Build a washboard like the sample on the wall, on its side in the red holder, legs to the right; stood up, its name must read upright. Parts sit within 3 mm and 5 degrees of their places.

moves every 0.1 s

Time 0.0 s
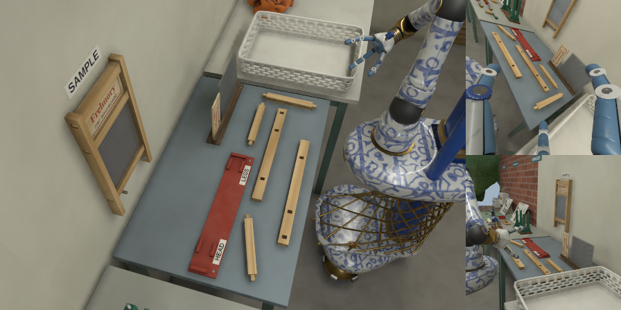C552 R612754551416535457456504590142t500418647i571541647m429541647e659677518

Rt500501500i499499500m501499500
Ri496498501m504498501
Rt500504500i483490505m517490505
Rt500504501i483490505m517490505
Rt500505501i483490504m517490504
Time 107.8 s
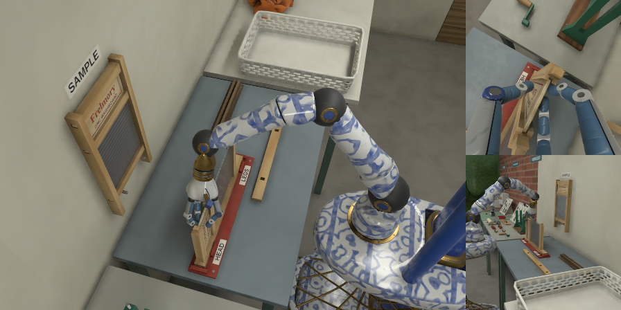C552 R470769395489588454404503528025t500470646i512509646m487509646e554687429

Rt500478502i497498500m504498500
Rt500479500
Rt500484499m501499500
Rt500491499
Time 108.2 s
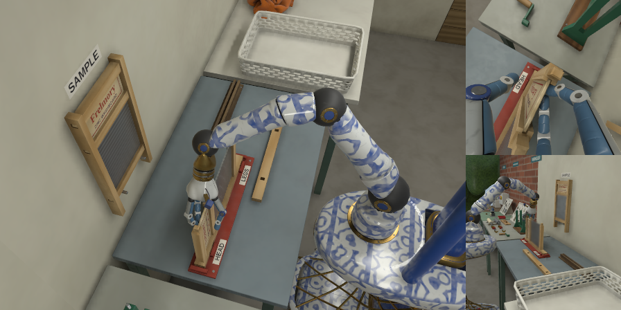C552 R470769395489588454404503528037t500446647i510508646m490507646e554686429

hold
hold
R499498500
R499495501
R498489501i500499501
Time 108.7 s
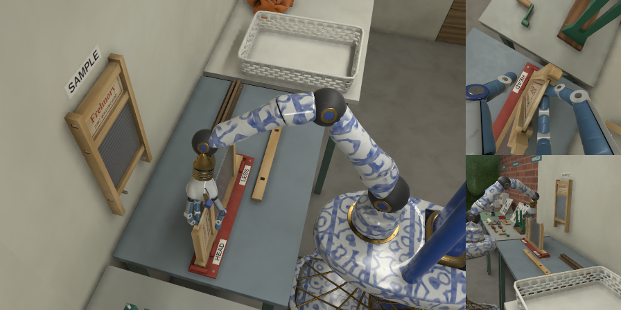C552 R470768395489588454404503528038t500444646i510508646m490507646e554686429

R499482501t500501500m500499500
R503474503499500500500e510493502
R509468506498501501500i500499500e516489503
R517467513498501501500t500501500
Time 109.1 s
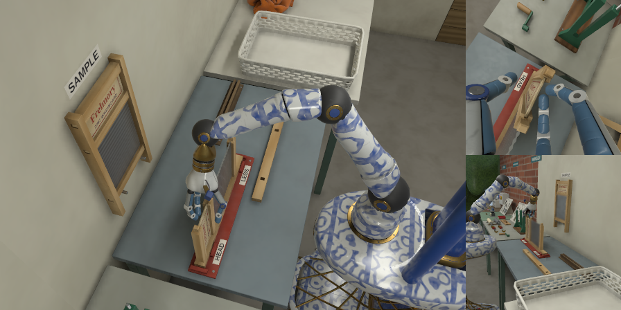C552 R471758397488588453404503529037t500445646i510507647m490506646e558683430

R524471520497501501500i500499500
R529480529496502501500
R532490536496502500500
R532502541497501500500
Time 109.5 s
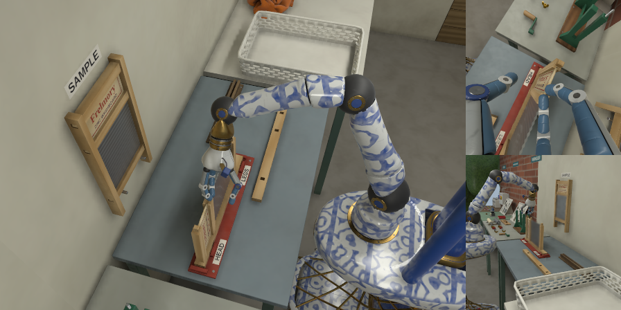C552 R483749407485585450405502532036t500445646i510506647m490506646e571676431

R530511544497500500500
R528518545497500499500
R526522545497499499500
R524525544498499499500
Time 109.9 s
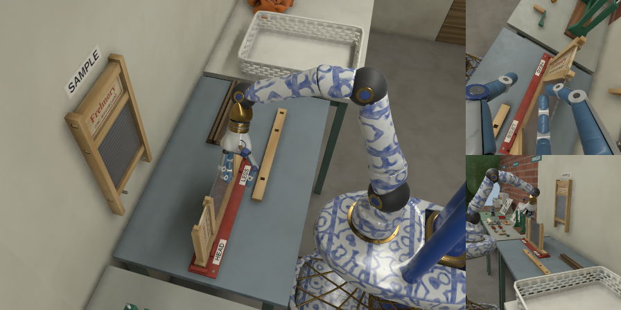C552 R495756425485583446405503532036t500445646i510506647m490506646e578676437

R523527544498500499500
R522528544
R520528544499499500500
R519529544498499500500e503517530
